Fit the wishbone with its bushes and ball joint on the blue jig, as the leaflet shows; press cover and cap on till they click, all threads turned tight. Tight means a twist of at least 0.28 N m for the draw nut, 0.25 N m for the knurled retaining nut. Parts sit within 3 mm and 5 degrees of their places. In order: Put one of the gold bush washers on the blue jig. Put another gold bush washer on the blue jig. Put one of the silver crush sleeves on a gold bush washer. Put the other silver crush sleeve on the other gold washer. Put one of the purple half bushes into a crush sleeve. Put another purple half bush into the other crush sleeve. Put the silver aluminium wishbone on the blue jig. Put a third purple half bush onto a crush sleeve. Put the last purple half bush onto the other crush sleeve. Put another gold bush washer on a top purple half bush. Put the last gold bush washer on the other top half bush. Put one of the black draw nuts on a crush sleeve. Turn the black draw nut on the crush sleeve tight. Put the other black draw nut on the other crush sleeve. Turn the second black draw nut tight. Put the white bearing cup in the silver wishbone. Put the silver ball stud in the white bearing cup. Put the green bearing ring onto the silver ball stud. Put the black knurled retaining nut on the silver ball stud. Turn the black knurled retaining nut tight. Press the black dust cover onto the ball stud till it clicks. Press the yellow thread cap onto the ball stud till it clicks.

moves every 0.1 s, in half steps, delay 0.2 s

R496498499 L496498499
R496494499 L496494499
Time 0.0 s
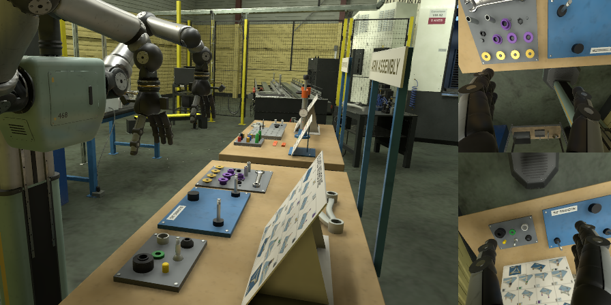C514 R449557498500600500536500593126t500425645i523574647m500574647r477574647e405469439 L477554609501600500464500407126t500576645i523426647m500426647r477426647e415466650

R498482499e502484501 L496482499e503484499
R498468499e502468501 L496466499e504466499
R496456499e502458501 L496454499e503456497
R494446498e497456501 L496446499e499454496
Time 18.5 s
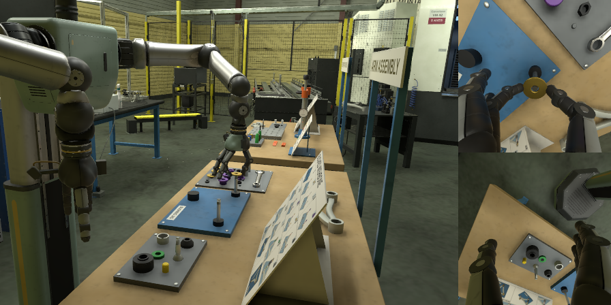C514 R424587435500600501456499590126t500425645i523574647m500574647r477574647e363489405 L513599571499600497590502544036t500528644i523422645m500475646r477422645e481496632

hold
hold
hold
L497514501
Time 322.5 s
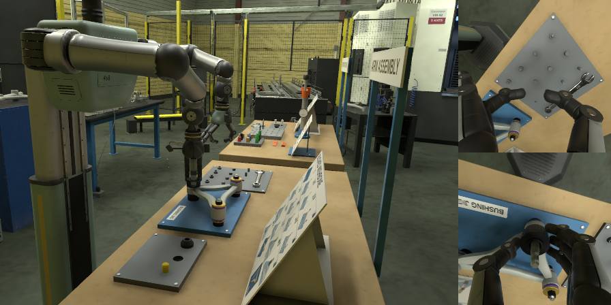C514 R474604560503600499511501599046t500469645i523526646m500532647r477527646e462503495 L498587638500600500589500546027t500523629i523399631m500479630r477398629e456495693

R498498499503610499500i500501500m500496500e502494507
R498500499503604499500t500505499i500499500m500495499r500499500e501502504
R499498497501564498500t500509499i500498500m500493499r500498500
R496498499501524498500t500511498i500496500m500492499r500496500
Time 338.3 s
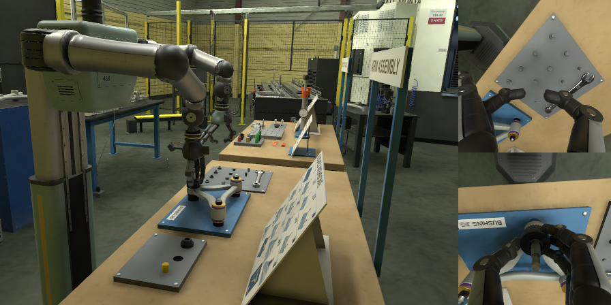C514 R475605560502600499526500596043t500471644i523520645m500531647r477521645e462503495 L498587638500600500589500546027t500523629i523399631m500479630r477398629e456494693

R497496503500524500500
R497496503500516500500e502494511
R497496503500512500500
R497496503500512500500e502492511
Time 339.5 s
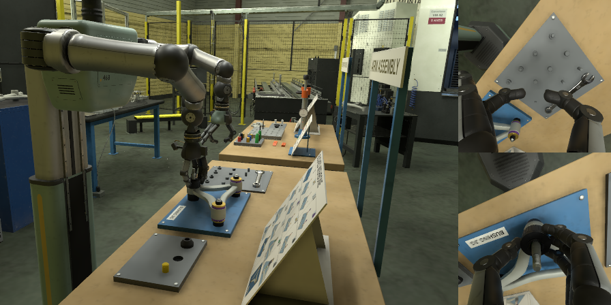C514 R474605560503600500550499587042t500471644i523521645m500531647r477521645e462503495 L498587638500600500589500546027t500523629i523399631m500479630r477398629e456494693

R498498499500512500500t500536484i500487496m500474493r500486495
R498498499500524500500
R498498499500528500500
R498498499500530500500
R498498499500532500500e502494507
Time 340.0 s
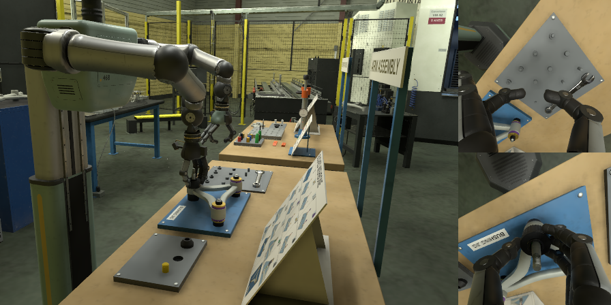C514 R474605560503600500559499581043t500471644i523520645m500531647r477521645e462504494 L497587638500600500589500546027t500523629i523399631m500479630r477398629e456494693

R498498499500530500500e503480510
R498498499500520500500
hold
hold
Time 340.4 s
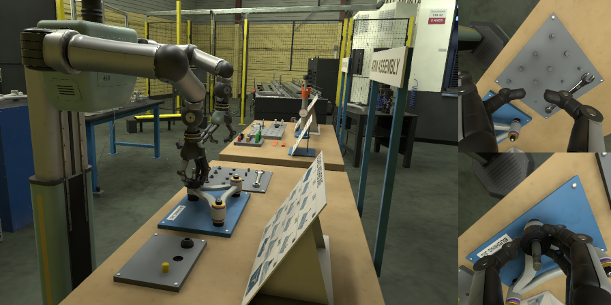C514 R474605560502600500573498569043t500471644i523520645m500531647r477521645e462502495 L497587638500600500589500546027t500523629i523399631m500479630r477398629e456494693

Rt500528490i500491497m500480495r500489496
Rt500510498i500497499m500493499r500496499
Rt500499500i500501500m500500501r500500501
Rm500501500r500501500
Ri500501500
Rt500500499i500501500m500501500
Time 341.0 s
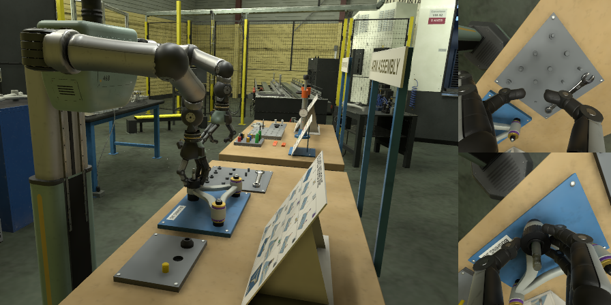C514 R474605560502600500574498568047t500469645i523521645m500533648r477523646e462502495 L497587638500600500589500546027t500523629i523399631m500479630r477398629e456494693

Rt500498500i500503500m500503500r500503500
Rt500494500i500510500m500506499r500510500
Rt500492500i500516500m500506499r500513500
Rt500494500i500513501m500503499
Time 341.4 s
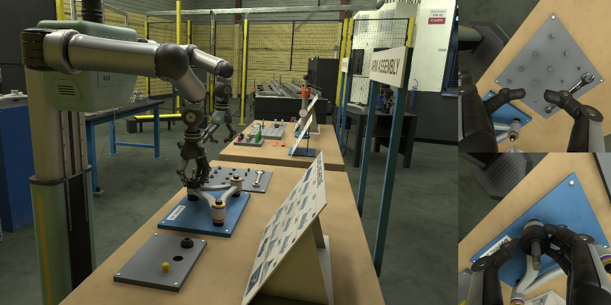C514 R474605560502600499574499567050t500467645i523524645m500535647r477525646e462502495 L498587638500600500589500546027t500523629i523399631m500479630r477398629e456494693

Rt500498500i500506501m500500499r500505500
Rm500498500r500502501
R496494499
R496476499
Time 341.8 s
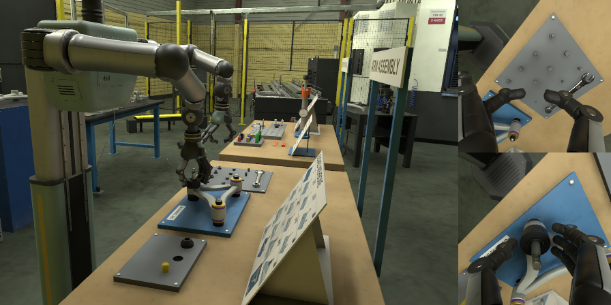C514 R475605560502600499575499567060t500461645i523537646m500538646r477536646e462502495 L498587638500600500589500546027t500523629i523399631m500479630r477398629e456494693

R498456499
R498444499e500452500
R499440497e499430508
R497444497e497440508
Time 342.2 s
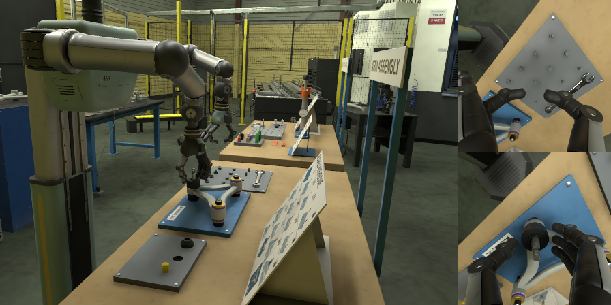C514 R474599560502600500575498567058t500461645i523537646m500537646r477537647e463496494 L498587638500600500589500546027t500523629i523399631m500479630r477398629e456495693

R496452499e496452505
R496474499e497472503
R499490497e499490504
Re501502504
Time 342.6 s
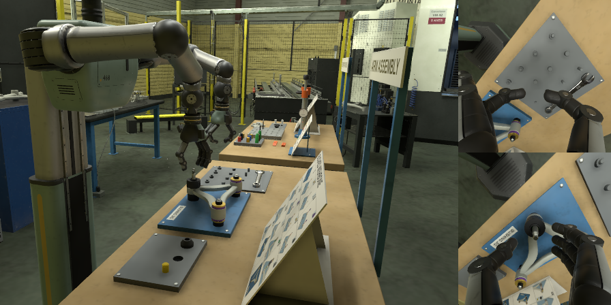C514 R474588560503600499575498567058t500461645i523537646m500537646r477537647e462485495 L497587638500600500589500546027t500523629i523399631m500479630r477398629e456494693

hold
hold
Rt500495502i500509501m500505501r500510501
Rt500483504i500527501m500517503r500528501
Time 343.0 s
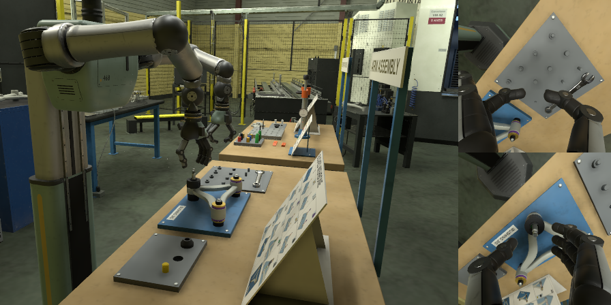C514 R474587560502600499575499567058t500461645i523537646m500537646r477537647e462485495 L498587638500600500589500546027t500523629i523399631m500479630r477398629e456494693

Rt500474503i500544496m500529502r500553490
Rt500471500i500548487m500530499r500547487
Rt500480498i500535485m500521497r500532487
Rt500486496r500518488
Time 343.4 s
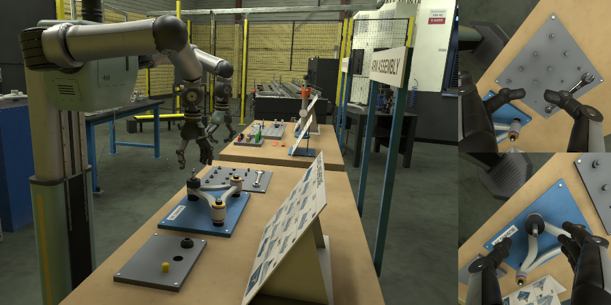C514 R474587560502600499575499567099t500443648i523571647m500559650r477575645e462485495 L498587638500600500589500546027t500523629i523399631m500479630r477398629e456494693

Ri500510493r500510492
Rt500495498i500507495r500507494
R496496499t500500499i500506495m500499500
R497478497t500505500m500495500r500502499
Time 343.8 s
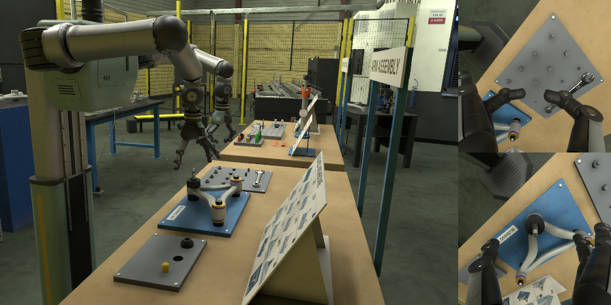C514 R474587560502600499575499567126t500426645i523598633m500574647r477600631e462485495 L498587638500600500589500546027t500523629i523399631m500479630r477398629e456494693

R499462491t500508500m500492500
R498466476500492500500t500510500m500490500
R500480460500482500500t500510500m500490500
R500504436500470500500t500508500m500490500
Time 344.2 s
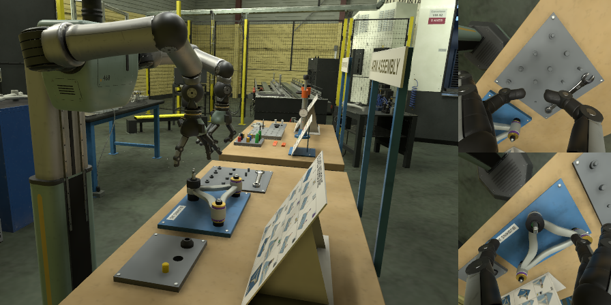C514 R475582559502600500574498567117t500432645i523602629m500567647r477603629e461482492 L498587638500600500589500546027t500523629i523399631m500479630r477398629e456494693

R502524420500464500500t500506499m500490499
R501536409499460502500t500505499m500490499e482504434
R501538404499458502500t500506500m500489500e477500434
R503536405500458500500t500507500m500489497
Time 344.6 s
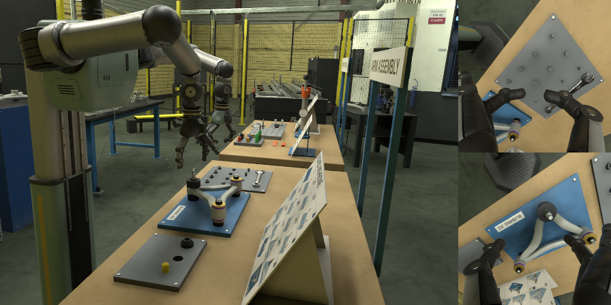C514 R475585545502600500556499583095t500441645i523603629m500554647r477603629e457481478 L498587638500600500589500546027t500523629i523399631m500479630r477398629e456494693

R503536405500460500500t500508500m500489492
R501538403498458499500t500509500m500489488
R501538404498458499500t500509498m500492490
R503536405499458502500t500509494m500496493e469506446
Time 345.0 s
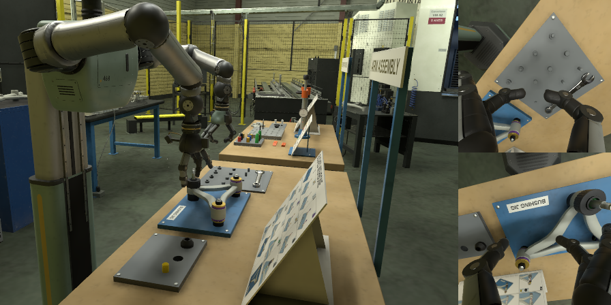C514 R476593524502600500528499596073t500448645i523603629m500539641r477603629e451483464 L497587638500600500589500546027t500523629i523399631m500479630r477398629e456494693

R504536406500458500500t500509491m500497495e464518442
R503536403500458500500t500509489e459534438
R501538404500458500500t500505493e457544442
R503538405500458500500t500503495e453546442
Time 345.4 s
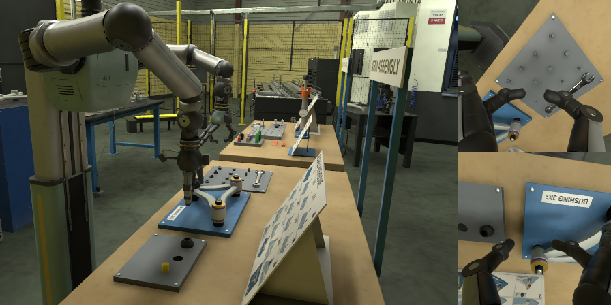C514 R477602503501600500496500600055t500460639i523603629m500532631r477603629e443487450 L498587638500600500589500546027t500523629i523399631m500479630r477398629e456495693

R502538407500458500500t500502496e456542452
R501536415498462499500t500502496e462540463
R500534430498466499500t500503501i500498502m500493498r500499501e470532476
R499532457500480500500t500499502i500500501m500500501r500499500e487526489
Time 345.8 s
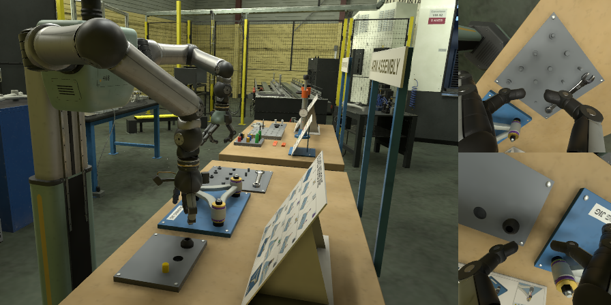C514 R478610483500600501466500594049t500465631i523603629m500532630r477603629e433496440 L497587638500600500589500546027t500523629i523399631m500479630r477398629e456494693

R501528481500492500500t500500499m500501500r500500499
R498520495m500503501r500501499
R499508497t500501498
Ri500502498
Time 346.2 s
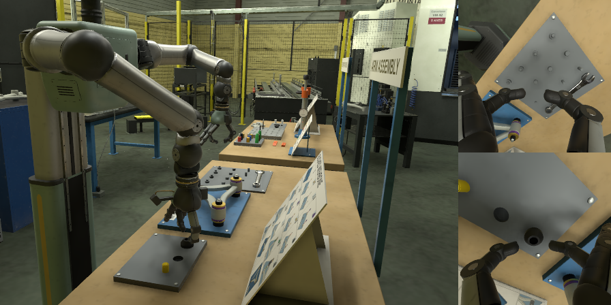C514 R478617475500600500454500589047t500466630i523602630m500530630r477602629e431501438 L497587638500600500589500546027t500523629i523399631m500479630r477398629e456495694

Ri500502498
hold
hold
hold
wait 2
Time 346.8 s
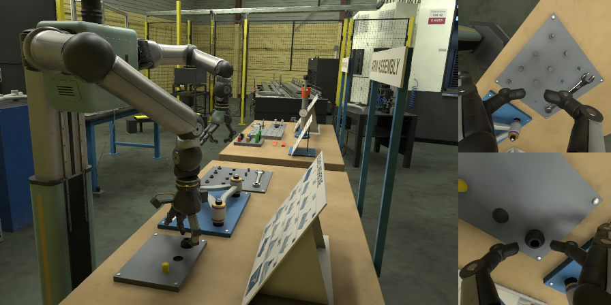C514 R478618474500600500454500589047t500467629i523601631m500531631r477603629e431501438 L498587638500600500589500546027t500523629i523399631m500479630r477398629e456495694

R497512501
R499522502
R499526502
R500522500
R496512499
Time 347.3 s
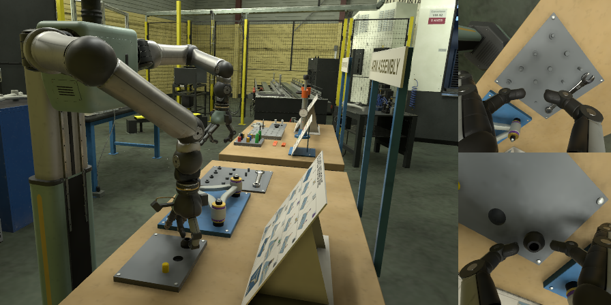C514 R478622475500600500454500589047t500467629i523601631m500531631r477603629e432503439 L497587638500600500589500546027t500523629i523399631m500479630r477398629e456495694

hold
Rt500502500m500497500
Rt500506500m500494500
Rt500509500m500490500
Rt500511501i500502498m500489501
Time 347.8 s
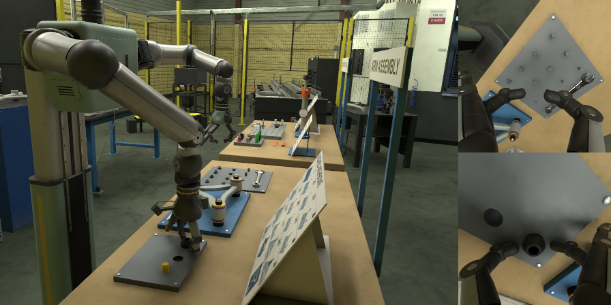C514 R478623475500600500454500589045t500468629i523601631m500530630r477603629e432504440 L497587638500600500589500546027t500523629i523399631m500479630r477398629e456495694

R496502499t500502500m500499500
Rt500503499i500499500m500495498r500496504
Rt500505497i500497503m500490495r500494505
Rt500507497i500495504m500487494r500494505
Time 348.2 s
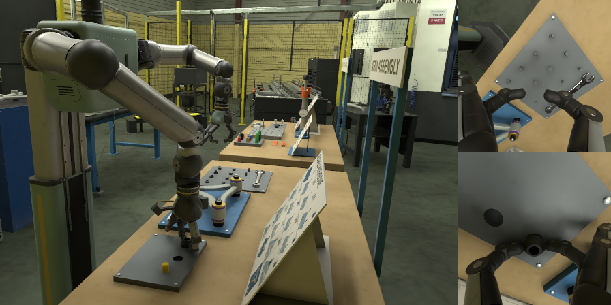C514 R478623475500600500454500589032t500474629i523600632m500524630r477603629e432504440 L497587638500600500589500546027t500523629i523399631m500479630r477398629e456495693

Rt500509497i500494504m500486494r500494505
Ri500494504r500494505
Ri500493504r500494505
Ri500493504m500487495r500494504
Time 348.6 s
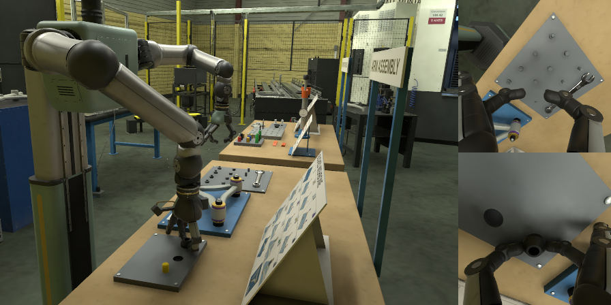C514 R478623475500600500454500589030t500475628i523593637m500522629r477596635e432504440 L498587638500600500589500546027t500523629i523399631m500479630r477398629e456495693

Ri500493504
R496488499i500493504r500497502
R496464499i500493504r500496503
R498438506
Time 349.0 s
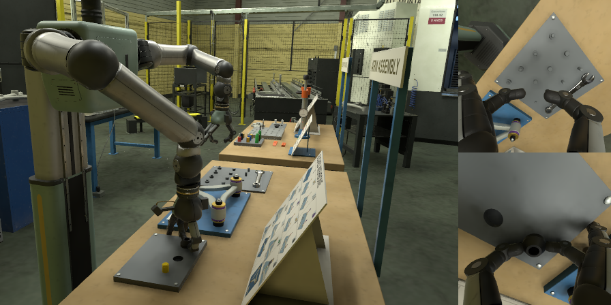C514 R478623475500600500454500589030t500475628i523587641m500522629r477589640e432504439 L497587638500600500589500546027t500523629i523399631m500479630r477398629e456495694

R497418520t500507497i500495502m500489496r500498501e498452495
R495416543m500491497r500501499e510452508 Le505496498
R494430568t500505498i500497501m500493498
R495448590t500506497m500492497
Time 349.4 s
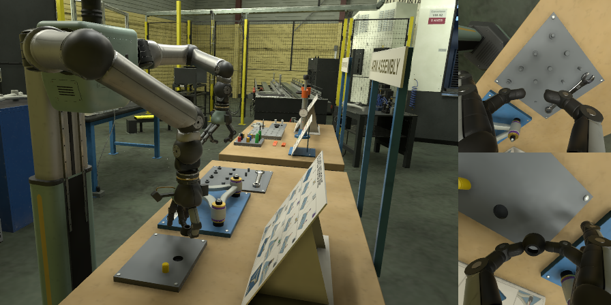C514 R478609478501600500454500589029t500475629i523580644m500521629r477585642e431495438 L498587638500600500589500546027t500523629i523399631m500479630r477398629e456494693

R493464600t500507497m500491497r500505497
R492474604t500509496m500489496
R491476605e555494565
R491476605e555490571
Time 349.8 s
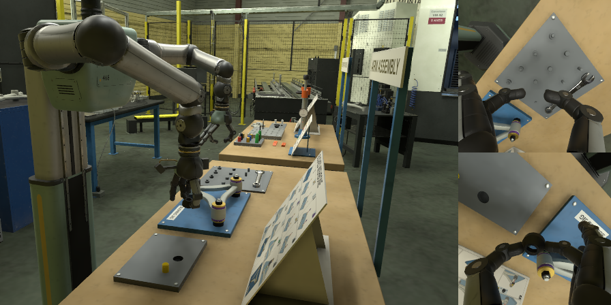C514 R477599498500600500454500589029t500475629i523578645m500521629r477585642e440492447 L498587638500600500589500546027t500523629i523399631m500479630r477398629e456494693

R492474604
R491474605
R490476605
R492476604e541478592
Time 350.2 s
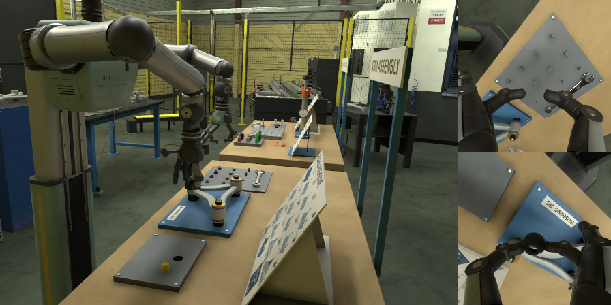C514 R476593521500600500454500589028t500475629i523578645m500521629r477589640e451490463 L498587638500600500589500546027t500523629i523399631m500479630r477398629e456495693

R494476604e536464600
R492476599e528476593
R490476597
R493484578
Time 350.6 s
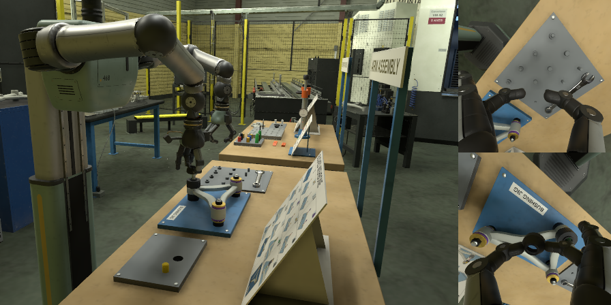C514 R475589544500600500454500589028t500475629i523578645m500521629r477589640e459485483 L498587638500600500589500546027t500523629i523399631m500479630r477398629e456495693

R494496551
R496508528
R498514512
R497514503
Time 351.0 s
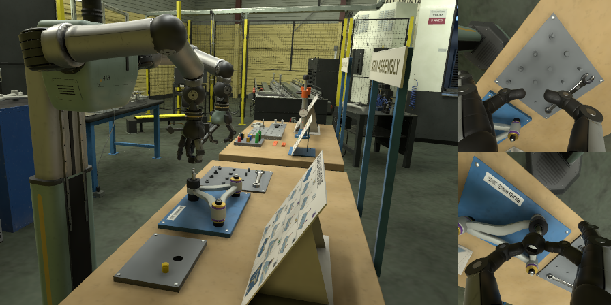C514 R474586560500600500454500589028t500475629i523578645m500521629r477589640e462486494 L498587638500600500589500546027t500523629i523399631m500479630r477398629e456495693

R498508499
R496504499
R496500499
Rm500490497
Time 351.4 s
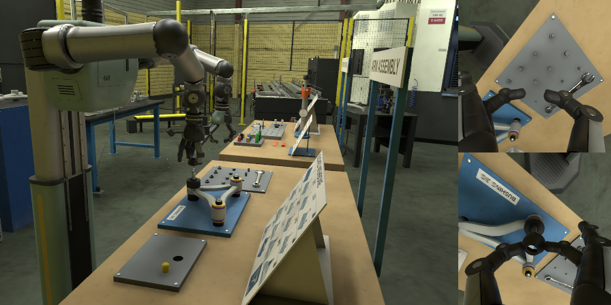C514 R475589561500600500454500589028t500475629i523578645m500521629r477589640e462488495 L498587638500600500589500546027t500523629i523399631m500479630r477398629e456495693

hold
hold
hold
hold
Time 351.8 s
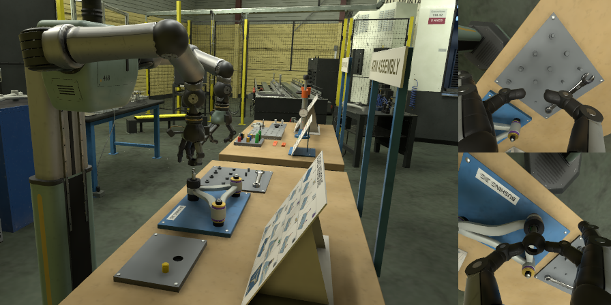C514 R474589561500600500454500589029t500475629i523578645m500521630r477589640e462488495 L498587638500600500589500546027t500523629i523399631m500479630r477398629e456495693

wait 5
R496508499492500497500
R496518499486500493500
R499524502483498489500
R501528503480498491500
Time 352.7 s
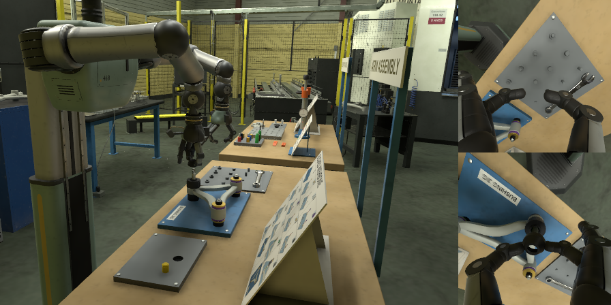C514 R474591560502600495454506589029t500475629i523578645m500522630r477589640e463488499 L498587638500600500589500546027t500523629i523399631m500479630r477398629e456495693

R497530501484500492500
R498528499491500495500
R499526497
R497524497
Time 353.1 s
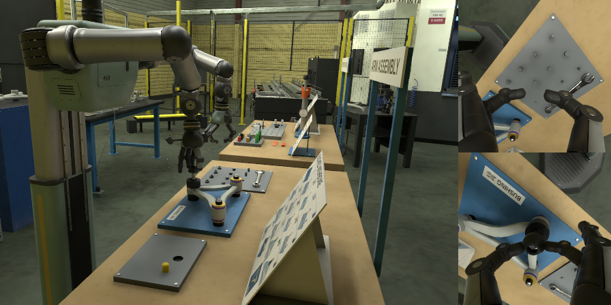C514 R475598561507598484454518587029t500475629i523578645m500522630r477589640e463491510 L498587638500600500589500546027t500523629i523399631m500479630r477398629e456495693

R496516499
R498506499
hold
R496500499
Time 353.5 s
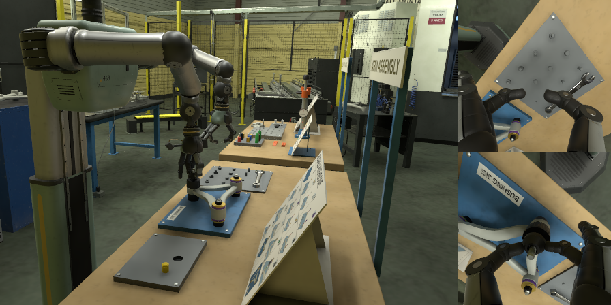C514 R475602561508598484454518587029t500475629i523578645m500522630r477589640e463494510 L498587638500600500589500546027t500523629i523399631m500479630r477398629e456495693

hold
hold
hold
R498500499
R498502499
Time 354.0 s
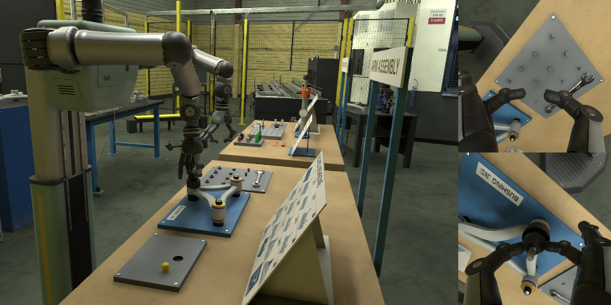C514 R475602561508598484454518587029t500475629i523578645m500522630r477589640e463494510 L498587638500600500589500546027t500523629i523399631m500479630r477398629e456495693

R496504499498500499500
R496504499
R498504499
Rt500509495m500489496
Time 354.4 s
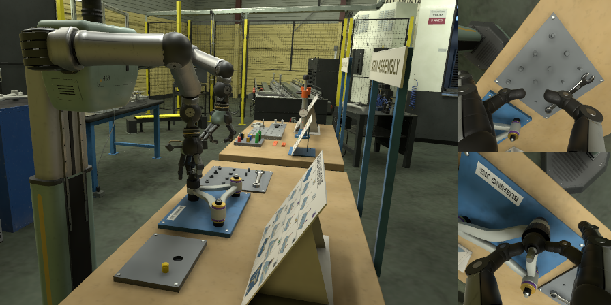C514 R475603561508598483454519587029t500475629i523578645m500522630r477589640e463495511 L498587638500600500589500546027t500523629i523399631m500479630r477398629e456495693

R496500499
Rm500488497
hold
Rt500510495m500487496
Rt500508496m500490497
Rt500503499m500496499
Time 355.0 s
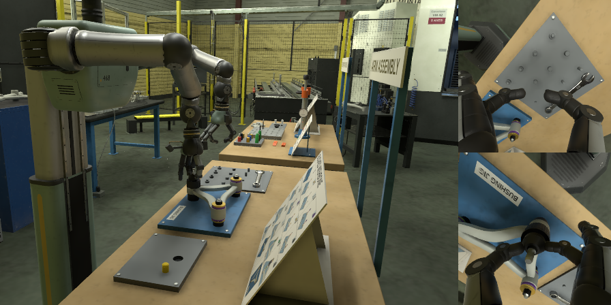C514 R475603561508598483454519587028t500475629i523578645m500521630r477589640e463495511 L498587638500600500589500546027t500523629i523399631m500479630r477398629e456495693

Rt500499500m500500501
Rm500501500
Rt500499499
Rt500499500m500502500
Rt500497499m500504500
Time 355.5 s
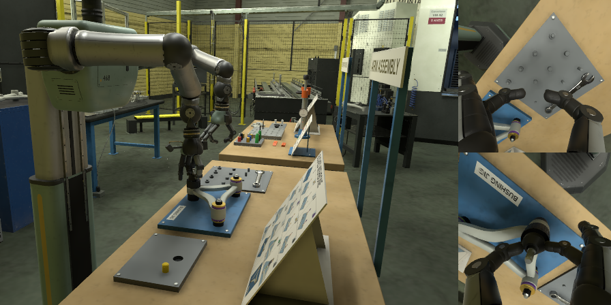C514 R475603561508598483454519587031t500474629i523578645m500522630r477589640e463495511 L498587638500600500589500546027t500523629i523399631m500479630r477398629e456495693

Rt500494500i500508496m500508501r500505497
Rt500495500i500514492m500508501r500506496
Rt500497500i500514492m500508501
R498500499t500499500i500513492m500507502r500509493
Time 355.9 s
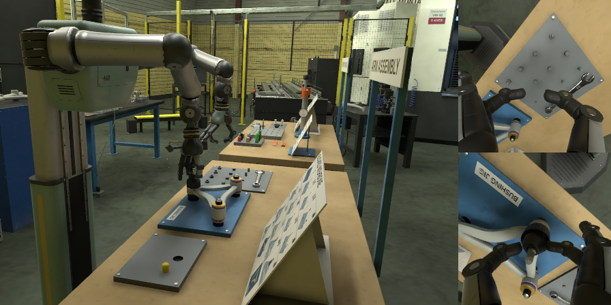C514 R475603561508598483454519587039t500470629i523584642m500526629r477591639e463495511 L498587638500600500589500546027t500523629i523399631m500479630r477398629e456495693

Ri500510493m500506502r500508493
Ri500509493m500506502r500505495
R496494501i500506495m500506503r500504496
R496488501t500501500r500504496
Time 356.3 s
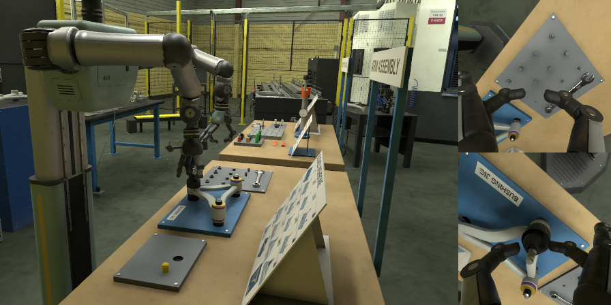C514 R475603561508598483454519587042t500469629i523598633m500528629r477598634e463495511 L498587638500600500589500546027t500523629i523399631m500479630r477398629e456495693

R496486499m500500501r500504497e500488500
R495486496i500501499m500496499e499486502
R497490497r500504496
Rm500497499r500504496
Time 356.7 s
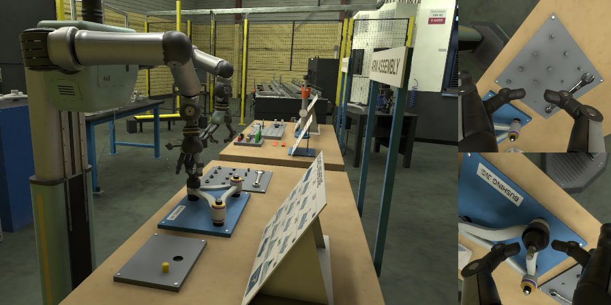C514 R474601561508598483454519587045t500469629i523602630m500532632r477598633e463493511 L498587638500600500589500546027t500523629i523399631m500479630r477398629e456495693

Rt500502500
Rt500506500m500495500
R496498499t500509500m500492500
Rt500509500m500490500
Rt500502500m500495500
